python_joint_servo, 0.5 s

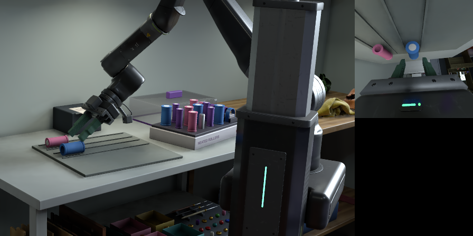R joints -85 54 77 68 50 65, -28 591 65, -68 35 -64, -45 -89 0, 46. Torso joints 417. Base. Camera -1404 -274 514, 90 37 -23, 39 -92 6
arm.servo_j([-1.492, 0.943, 1.351, 1.187, 0.870, 1.133])
arm.gripper.move(0.046)
torso.move(0.417)
base.move(0.000, 0.000, 0.000)

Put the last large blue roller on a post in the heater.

arm.servo_j([-1.486, 1.015, 1.342, 1.237, 0.847, 1.058])
